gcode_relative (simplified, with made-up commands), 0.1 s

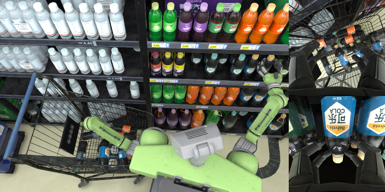R 732 -309 1223, 98 22 1, -22 98 0, 63, tips 18 -36 146, 18 43 146, -18 28 147, -18 -23 146. L 251 609 850, 35 5 -94, -23 -96 -14, 93, tips 18 57 147, 18 -52 147, -18 -53 147, -18 53 147. Base. Camera -250 86 2432, 43 17 -88, 27 -96 -5

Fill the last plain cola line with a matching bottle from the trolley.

T1 G91 G1 X-4.6 Y-1.3 Z-0.4 A0.0 B0.0 C0.0 S68.1
T1 M100 (middle) 0.0 1.4 0.0
T1 M100 (ring) 0.0 -3.1 0.0
T2 G91 G1 X1.3 Y5.0 Z-12.0 A2.0 B2.0 C-5.3 S82.1
T2 M100 (thumb) 0.0 -2.6 0.1
